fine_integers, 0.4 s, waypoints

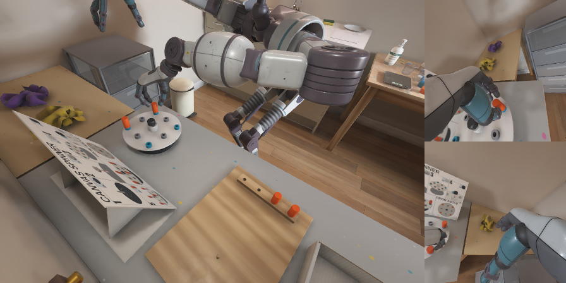R 748 -105 1160, 0 0 -100, 100 0 0, 119, tips 21 -14 152, 30 130 154, 6 130 155. L 717 83 921, 3 -4 -100, -86 50 -5, 27, tips 20 -36 152, 34 -82 154, 8 -83 154. Camera 861 782 1405, -37 -58 -72, -87 48 6
74766,-10481,115954,-22215,-22202,7,11900,2128,-1356,15191,2994,12959,15360,573,13028,15451,71741,8316,92089,-15627,27109,-751,2652,2041,-3558,15186,3351,-8191,15403,776,-8309,15395

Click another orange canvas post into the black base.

74725,-10484,115970,-22219,-22206,4,11900,2125,-1353,15192,2996,12954,15362,572,13022,15453,69314,14695,94639,-15636,27113,-615,3493,2141,-3058,15286,3351,-8591,15403,876,-8609,15395
